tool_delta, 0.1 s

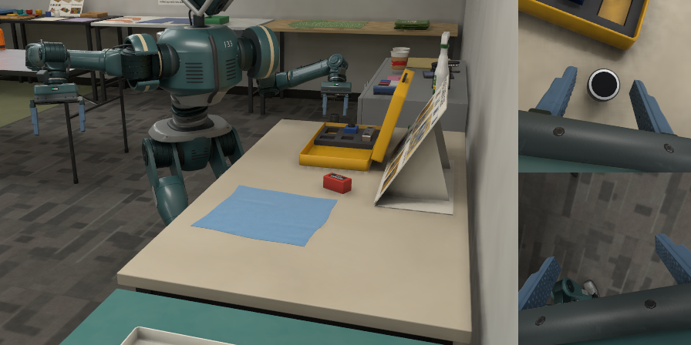R -550 440 1554, 9 93 -37, -98 1 -20, 110. L 272 547 2104, -11 77 -63, -99 0 17, 62. Base. Camera 598, 0 35 94, 100 1 0

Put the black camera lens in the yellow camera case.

L490500512500499500500 B500500500
